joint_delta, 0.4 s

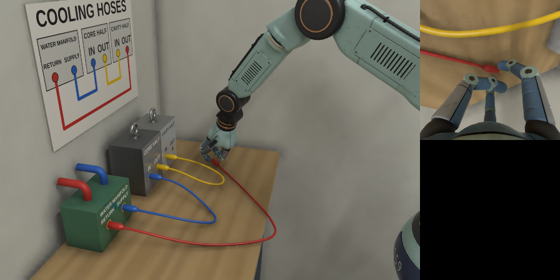R joints 36 50 84 -10 19 29, 492 -426 26, 20 -31 -93, 52 -77 37, 33, tips 0 23 116, 22 12 147, -21 13 147. Torso joints 280. Base. Camera 401 604 565, 10 -90 -41, -99 -11 0

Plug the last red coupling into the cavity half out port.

R499515497494487506501t500500500i500501500m500500500 B500500500
